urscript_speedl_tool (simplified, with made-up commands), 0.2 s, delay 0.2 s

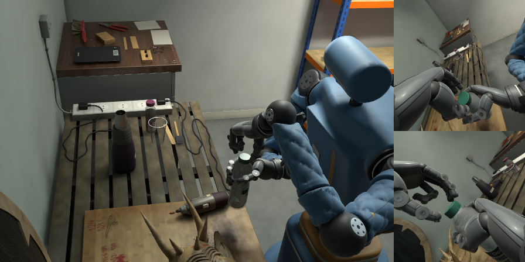R 149 767 854, -65 0 -76, -76 0 65, 10, tips 16 29 121, 25 60 121, 6 50 122, -13 55 118. L 176 698 882, 0 100 0, 62 0 -79, 39, tips 17 -20 123, 26 -75 125, 6 -75 124, -13 -40 66. Camera 961, 3 58 81, 100 -5 0

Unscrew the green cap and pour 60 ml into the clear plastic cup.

right: speedl(in_tool([0.000, 0.000, 0.000, 0.00, 0.00, 0.00]), a=5)
right: rq_move(255)
right: set_thumb([0.000, 0.000, 0.000])
right: set_index([0.000, 0.000, 0.000])
right: set_middle([0.000, -0.005, 0.001])
right: set_ring([0.000, 0.000, 0.000])
left: speedl(in_tool([-0.001, -0.001, 0.011, 0.00, 0.00, 0.00]), a=5)
left: rq_move(172)
left: set_thumb([-0.001, -0.008, 0.001])
left: set_index([0.000, 0.010, 0.000])
left: set_middle([0.000, 0.013, 0.000])
left: set_ring([0.000, 0.000, 0.000])
